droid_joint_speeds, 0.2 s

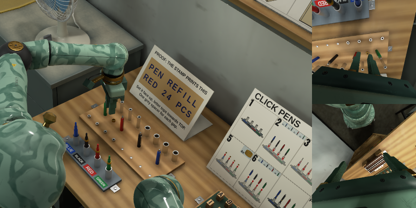R joints 127 12 -97 113 144 -95 125, 349 7 244, 0 0 -100, 0 100 0, 110. L joints 64 96 -66 89 123 -96 32, 356 615 101, -1 -1 -100, -17 99 0, 22. Torso joints 291. Base. Camera 166 -478 1159, 22 70 -68, 97 -21 10

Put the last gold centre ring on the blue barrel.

[0.00, 0.00, 0.00, 0.00, 0.00, 0.00, 0.00, 0.00, -0.06, -0.37, -0.06, -0.65, -0.13, 0.17, -1.07, 0.80, 0.000, 0.000, 0.000, 0.00]
